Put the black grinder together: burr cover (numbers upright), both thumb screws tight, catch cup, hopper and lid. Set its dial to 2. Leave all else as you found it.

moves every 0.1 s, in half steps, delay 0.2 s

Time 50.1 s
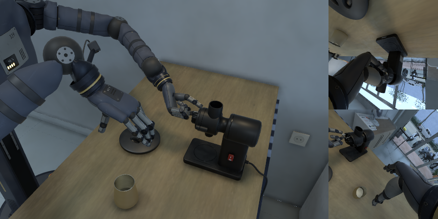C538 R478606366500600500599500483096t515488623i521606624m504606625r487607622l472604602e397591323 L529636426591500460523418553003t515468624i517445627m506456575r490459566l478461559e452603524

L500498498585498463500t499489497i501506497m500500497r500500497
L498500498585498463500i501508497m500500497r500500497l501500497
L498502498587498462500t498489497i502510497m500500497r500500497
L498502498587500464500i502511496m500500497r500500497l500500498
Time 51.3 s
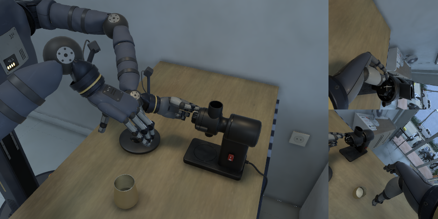C538 R478606366500600500599500483096t515488623i521606624m504606625r487607622l472604602e397591323 L529635427592500460466447422000t517465624i516444626m507456564r490459557l479460552e456589490

L498504498496500503500t501501500i500499500m500501501r501500501l500501501
L498504498466500516500t500502500i499498500
L500504500432500530500t500503500i500497500e508498555
L500500502417500537500t500504500i500497500
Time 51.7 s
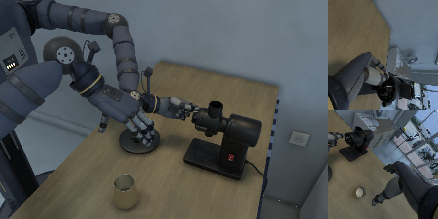C538 R478606366500600500599500483096t515488623i521606624m504606625r487607622l472604602e397591323 L529636426592500460466447423002t517466624i516443626m507456564r490459557l479459552e456589490

L501498504415500537500
L500500502413500538500t499501500i499496500m500500502r499501502l501500502
L500500500413500538500t498499500r500502503l500500502
L500500500413502538500m500501507r499501506l500501505
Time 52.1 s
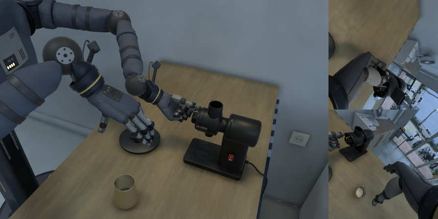C538 R477606366500600500599500483096t515488623i521606624m504606625r487607622l472604602e397591323 L529636426592500460485408464007t517470624i516440626m507456564r491459558l478460552e457591504

L500500502413502538500
L500500502413500538500i500500499m499500505l500500504
L500500502421500534500r500500502
L500500502449502521500m500500502
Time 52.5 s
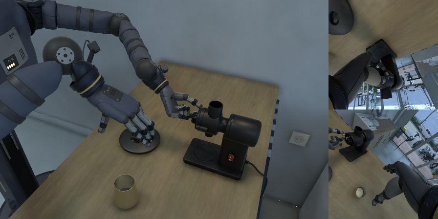C538 R477606366500600500599500483096t515488623i521606624m504606625r487607622l472604602e397591323 L529636426592501460513405528008t515469624i515437626m507457571r490460563l478461557e454599519

hold
Lr500500501
hold
Lt500496500i500502500m500500501l501500501
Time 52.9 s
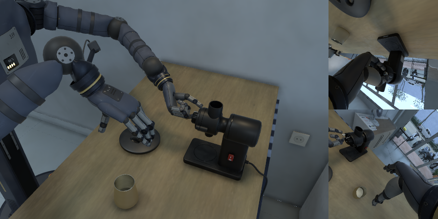C538 R478606366500600500599500483096t515488623i521606624m504606625r487607622l472604602e397591323 L529636426592500460527426561007t515469624i516437625m507457573r490460565l478461559e451605526

L500500500498500500500i500503500
Lt499498500i500503500
L498500498t499501500i500504501
L500500498508500497500t500501500
